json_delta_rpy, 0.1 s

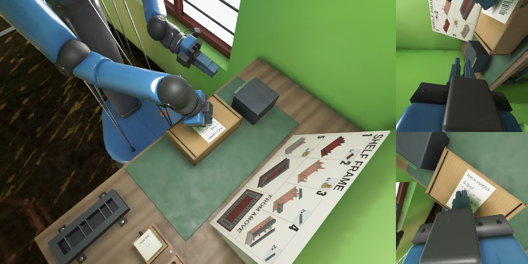R 558 36 98, 14 40 -91, 67 -71 -21, 2. L 466 150 160, 95 18 -26, -26 1 -97, 12. Base. Camera 786 -231 730, -31 31 -90, 69 72 1

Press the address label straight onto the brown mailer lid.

{"right": {"position": {"x": 0.2, "y": 0.0, "z": -2.8}, "grip": 0.06}, "left": {"position": {"x": -1.2, "y": 8.7, "z": 5.0}}}
